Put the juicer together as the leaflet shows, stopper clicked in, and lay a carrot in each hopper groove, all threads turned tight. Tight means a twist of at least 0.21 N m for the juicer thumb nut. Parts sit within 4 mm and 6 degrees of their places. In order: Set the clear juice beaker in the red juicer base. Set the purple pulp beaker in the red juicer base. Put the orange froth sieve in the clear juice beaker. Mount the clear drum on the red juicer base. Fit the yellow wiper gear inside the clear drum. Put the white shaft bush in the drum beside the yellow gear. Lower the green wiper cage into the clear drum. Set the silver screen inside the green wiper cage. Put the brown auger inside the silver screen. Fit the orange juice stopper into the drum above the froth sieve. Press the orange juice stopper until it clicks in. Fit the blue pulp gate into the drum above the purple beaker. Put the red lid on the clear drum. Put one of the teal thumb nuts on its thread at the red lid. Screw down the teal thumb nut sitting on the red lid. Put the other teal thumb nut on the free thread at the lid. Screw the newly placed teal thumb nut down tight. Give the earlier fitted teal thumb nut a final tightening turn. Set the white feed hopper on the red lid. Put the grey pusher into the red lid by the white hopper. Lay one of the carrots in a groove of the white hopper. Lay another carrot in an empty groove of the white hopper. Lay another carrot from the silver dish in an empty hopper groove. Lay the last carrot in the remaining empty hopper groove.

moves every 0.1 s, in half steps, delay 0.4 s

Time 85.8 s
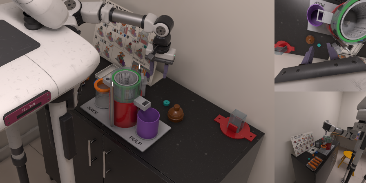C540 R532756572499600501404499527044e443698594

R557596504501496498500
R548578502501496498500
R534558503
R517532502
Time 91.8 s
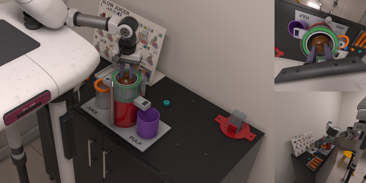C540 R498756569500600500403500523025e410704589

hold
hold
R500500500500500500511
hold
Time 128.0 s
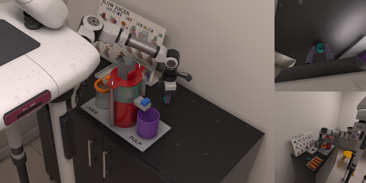C540 R544805594500600500513501401027e460717596

R483422496500424500500
R481424494500424500500e474462491
R480424493499424502500e469482497
R477426493499424502500e466494500
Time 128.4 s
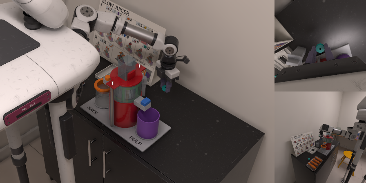C540 R541788593499600500561501421027e455705595

R474426493500424500500e465498501
R471428491500424500500e463498500
R467430490500424500500e466500500
R464430490499424502500e466488494
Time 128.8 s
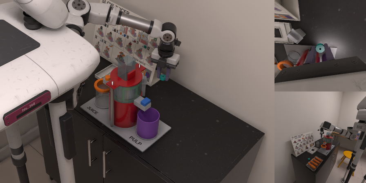C540 R537771592499600500594501466027e449697593

R461432490499424502500e466490494
R456436486499424502500e461482490
R451444484500424500500e455488491
R441458483502424501500e447490488
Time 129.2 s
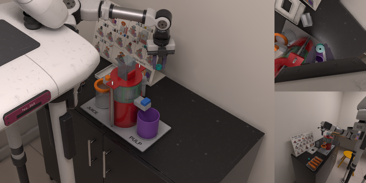C540 R531758590500600501599500513027e441696593

R435478481499430502500e438488483
R448504484499448502500e448488484
R468524491499466502500
R487524497500484500500
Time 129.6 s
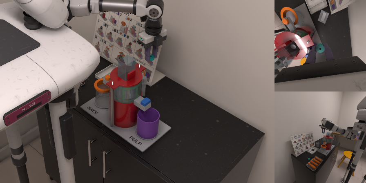C540 R521743587500600501572500569027e432693591

hold
R498500499500500500500
hold
R500502500
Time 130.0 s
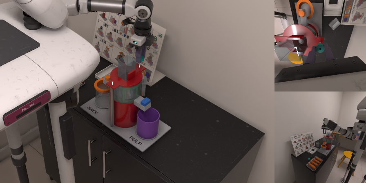C540 R511744584499600500546500589027e422691588

R499508502
R500514500498500499500
R500518500
R500518500
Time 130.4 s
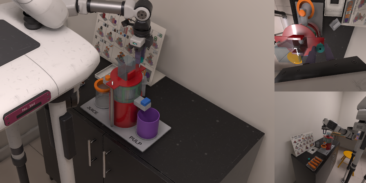C540 R511745584499600500544500590027e421692588

R500518500
R500516500
R500510500
hold
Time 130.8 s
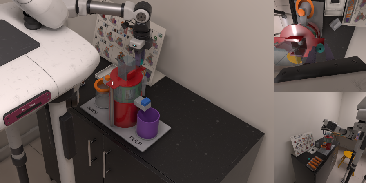C540 R511748584500600500544500590027e421693589

hold
R500500500500550500500
R500500500500598500500
R498500499500620500500e506550518
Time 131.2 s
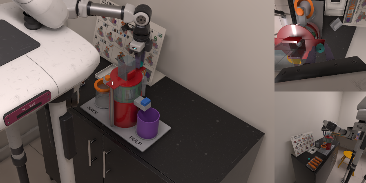C540 R511751584500600500544500590027e421694589

R497500500500622500500
R497500500500622500500
R497500500500622500500
R498502499500622500500e503508503
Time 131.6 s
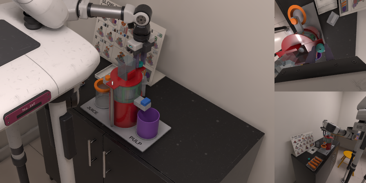C540 R511751584499600500572501569027e421697591

R497502500500622500500
R497502500500622500500e495488496
R497502500500622500500
R497502500500622500500e500502500
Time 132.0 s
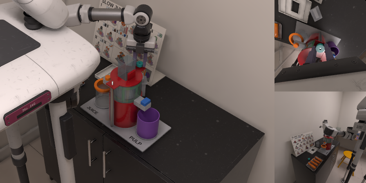C540 R511751584499600500599501488027e423707594

R499502502500622500500e498498499
R499500502500622500500e500500500
R499502502500622500500e497492497
R499502502500622500500
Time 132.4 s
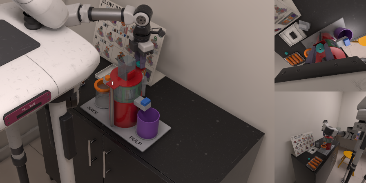C540 R511751584499600500544501410027e423706593

R499502502500620500500e498498499
R499502502500620500500e498498499
R499502502502622501500
R499502502502622501500e500500500
